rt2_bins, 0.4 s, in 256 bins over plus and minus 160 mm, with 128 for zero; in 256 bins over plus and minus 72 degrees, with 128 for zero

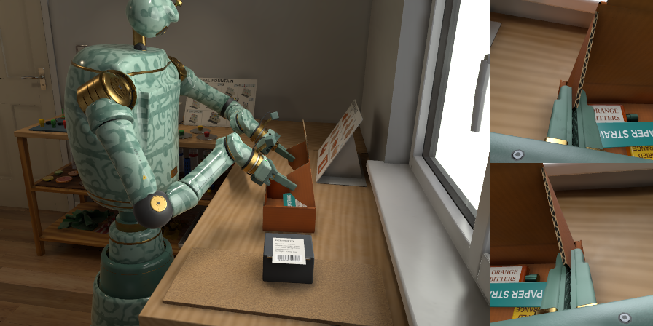R 532 -79 153, 81 20 -54, 26 -97 3, 2. L 515 168 156, 84 -7 -54, -9 -100 -3, 2. Base. Camera 591 -1223 610, -16 93 -32, 99 17 1

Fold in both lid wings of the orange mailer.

0 110 135 106 142 94 104 255 113 118 105 120 92 151 254 128 128 128
